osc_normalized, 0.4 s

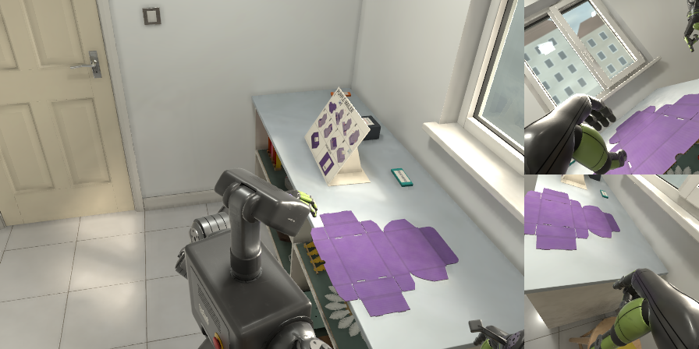R 510 -283 899, -17 16 -97, 82 58 -5, 65, tips 15 -8 124, 15 100 126, 6 43 74, -10 40 66, -22 39 59. L 438 362 903, 56 -43 -71, -57 42 -71, 47, tips 15 -16 124, 21 -78 125, 4 -78 125, -13 -78 122, -27 -80 109. Base. Camera -291 -613 1905, 41 72 -56, 87 -49 1

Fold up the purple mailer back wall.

[-0.005, -0.010, 0.000, 0.004, -0.001, 0.000, -0.36, 0.000, 0.000, 0.000, 0.000, 0.000, 0.000, 0.000, 0.000, 0.000, 0.000, 0.000, 0.000, 0.000, 0.000, 0.000, -0.005, -0.010, 0.006, 0.000, 0.000, 0.000, 0.02, 0.000, 0.000, 0.000, 0.000, 0.000, 0.000, 0.000, 0.000, 0.000, 0.000, 0.000, 0.000, 0.000, 0.000, 0.000, 0.041, 0.137, 0.003]
